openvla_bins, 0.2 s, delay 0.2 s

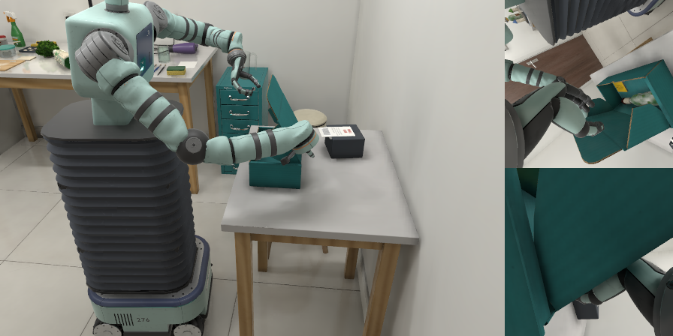R 178 -58 1257, 47 50 73, -25 -71 65, 32, tips 12 17 105, 18 62 105, 3 61 105. L 3 -262 1327, 77 61 -18, 61 -63 48, 30, tips 13 -18 104, 18 -60 105, 4 -61 105. Base. Camera 1420, -1 -86 -51

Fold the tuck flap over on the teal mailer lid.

128 128 128 128 128 128 101 128 128 128 128 128 128 128 128 128 126 123 124 138 156 125 93 128 128 128 128 128 128 128 128 128 128 128 128
